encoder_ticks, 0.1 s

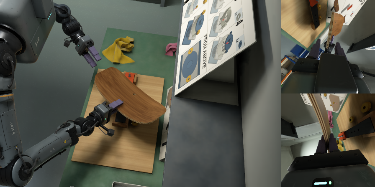R joints 18 47 -84 104 21 5 -57, 362 -29 194, 55 80 -25, -15 -20 -97, 14. L joints -61 11 12 127 -40 6 103, 210 168 232, 70 -61 -37, 45 -3 89, 50. Torso joints 690. Base. Camera 516 -752 1349, -5 57 -82, 99 15 5
2251,2586,1089,3236,2292,2101,1401,14,1351,2175,2181,3488,1596,2120,3220,50,690,0,0,2048

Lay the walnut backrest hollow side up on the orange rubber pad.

2239,2574,1091,3211,2314,2138,1397,0,1352,2175,2181,3488,1596,2121,3220,50,690,0,0,2048
